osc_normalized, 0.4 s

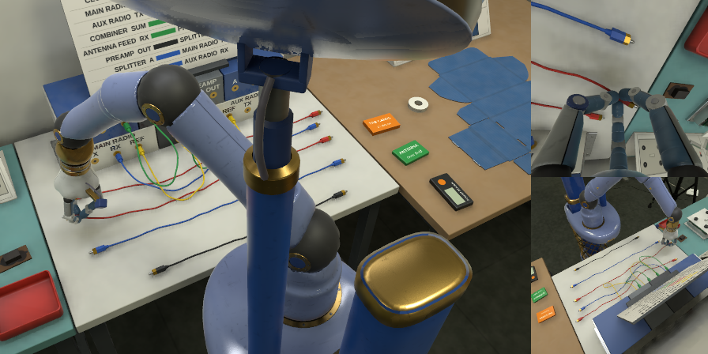R 488 328 60, 4 18 -98, 22 96 19, 5, tips 0 -10 144, 10 2 146, -11 3 145. Base. Camera -390 350 1024, 59 -34 -73, -49 -87 2

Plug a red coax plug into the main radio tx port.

[0.126, -0.175, 0.015, -0.020, -0.005, -0.470, 0.99, 0.000, 0.000, 0.000, 0.000, 0.000, 0.000, 0.000, 0.000, 0.000, 0.000, 0.000, 0.000]
